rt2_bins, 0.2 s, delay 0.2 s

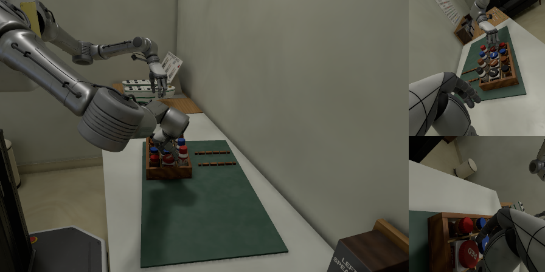R 536 -127 96, 38 20 -90, -50 87 -1, 34, tips 13 16 134, 17 85 135, 6 47 80, -11 44 71. L 574 310 212, 0 0 -100, -34 94 0, 60, tips 12 -13 134, 26 -89 136, 7 -89 135, -11 -44 71. Base. Camera 310 -1050 636, 33 84 -43, 94 -34 7

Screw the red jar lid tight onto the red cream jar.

0 128 128 128 128 128 128 171 128 128 128 128 128 128 128 128 128 128 128 128 128 128 128 128 128 128 108 128 128 128 128 128 128 128 128 128 128 128 128 128 128 128
